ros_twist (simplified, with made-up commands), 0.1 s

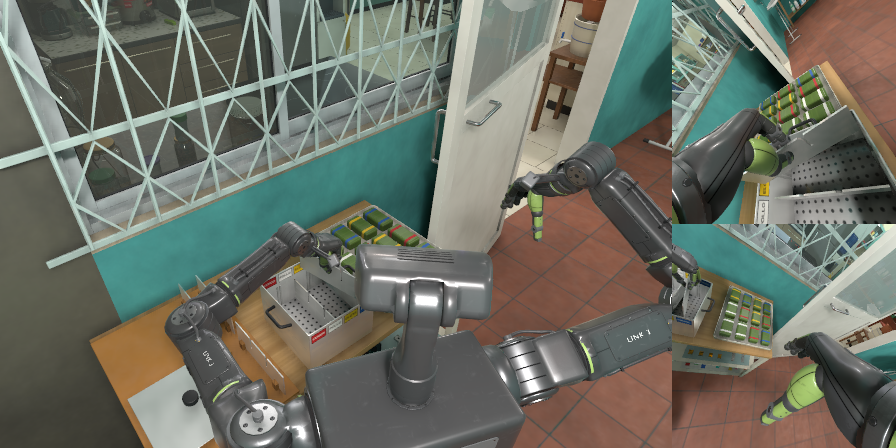R 345 -402 450, 0 0 -100, 100 0 0, 96, tips 15 -12 123, 21 106 124, 4 106 125, -13 107 122, -28 104 102. L 572 -34 197, 10 -7 -99, -59 80 -12, 0, tips 15 -39 124, 23 -53 126, 6 -53 125, -10 -43 56, -22 -41 51. Base. Camera -328 207 1089, 75 -21 -62, -28 -96 -1

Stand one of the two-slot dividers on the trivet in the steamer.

right_twist: {linear: {x: 0.000, y: 0.000, z: 0.000}, angular: {x: 0.00, y: 0.00, z: 0.00}}
right_gripper: {position: 0.096}
right_thumb: {thumb_x: 0.000, thumb_y: 0.000, thumb_z: 0.000}
right_index: {index_x: 0.000, index_y: 0.000, index_z: 0.000}
right_middle: {middle_x: 0.000, middle_y: 0.000, middle_z: 0.000}
right_ring: {ring_x: 0.000, ring_y: 0.000, ring_z: 0.000}
right_little: {little_x: 0.000, little_y: 0.000, little_z: 0.000}
left_twist: {linear: {x: 0.002, y: 0.001, z: -0.059}, angular: {x: 0.01, y: 0.01, z: -0.61}}
left_gripper: {position: 0.000}
left_thumb: {thumb_x: 0.000, thumb_y: 0.000, thumb_z: 0.000}
left_index: {index_x: 0.000, index_y: 0.000, index_z: 0.000}
left_middle: {middle_x: 0.000, middle_y: 0.000, middle_z: 0.000}
left_ring: {ring_x: 0.000, ring_y: 0.000, ring_z: 0.000}
left_little: {little_x: 0.000, little_y: 0.000, little_z: 0.000}
cmd_vel: {linear: {x: 0.000, y: 0.000}, angular: {z: 0.00}}
